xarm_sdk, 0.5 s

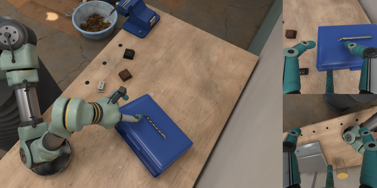R 381 42 327, 0 0 -100, 0 100 0, 142, tips 0 -82 147, 71 41 147, -71 41 147. L 308 521 140, -22 60 -77, 63 69 35, 79, tips 0 47 146, 41 -24 147, -41 -24 146. Camera 588 504 824, -44 10 -89, 20 98 1
right.set_servo_cartesian([380.9, 42.3, 327.5, -179.9, -0.2, 179.9])
right.set_gripper_position(850)
right.move_thumb(0.0, -81.8, 146.7)
right.move_index(70.7, 40.8, 146.7)
right.move_middle(-70.7, 40.8, 146.7)
left.set_servo_cartesian([307.9, 521.3, 140.1, 155.5, -32.1, 150.9])
left.set_gripper_position(473)
left.move_thumb(0.0, 47.1, 146.4)
left.move_index(41.0, -23.8, 146.8)
left.move_middle(-41.5, -24.3, 146.5)

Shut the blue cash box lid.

right.set_servo_cartesian([380.9, 42.2, 327.5, -179.9, -0.2, 179.9])
left.set_servo_cartesian([311.3, 514.9, 130.5, 154.3, -34.5, 153.1])
left.set_gripper_position(464)
left.move_thumb(0.0, 46.8, 146.6)
left.move_index(40.3, -23.4, 146.4)
left.move_middle(-39.5, -22.4, 146.6)
